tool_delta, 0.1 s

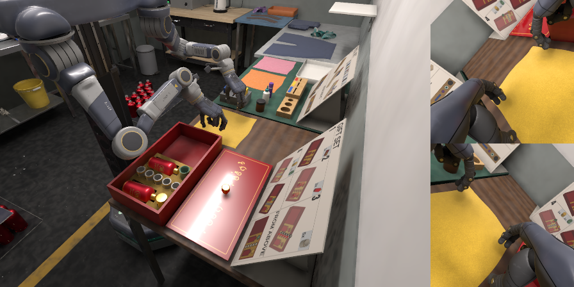R -12 568 754, 0 100 0, 98 0 -19, 57, tips 15 11 124, 24 82 125, 6 83 125, -10 40 66, -21 38 60. L 87 567 922, 0 100 0, -66 0 75, 57, tips 15 -11 124, 24 -82 125, 6 -83 125, -10 -40 66, -21 -39 59. Base. Camera 631, 0 66 75, 100 0 0

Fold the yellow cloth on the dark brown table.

R500500502500500500501t500500500i500500500m500500500r500500500l500500500 L500501502t500500500i500500500m500501500l500500500 B500500500
